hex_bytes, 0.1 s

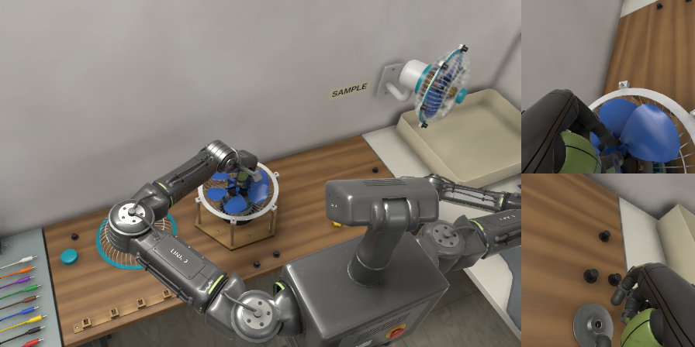R 526 1195 934, 0 100 0, -1 0 100, 22, tips 16 21 107, 17 73 107, 6 44 74, -10 40 66, -22 39 60. L 17 1046 870, 0 100 1, -54 1 -84, 0, tips 15 -36 124, 16 -56 125, 6 -45 63, -11 -43 56, -22 -42 51. Base. Camera 1222, 4 76 65, 100 -6 0

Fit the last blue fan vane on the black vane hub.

800800800800800800C3B800800800800800800800800800800800800800800800800801822800800800FED800800800800800800800800800800800800800800800800800800
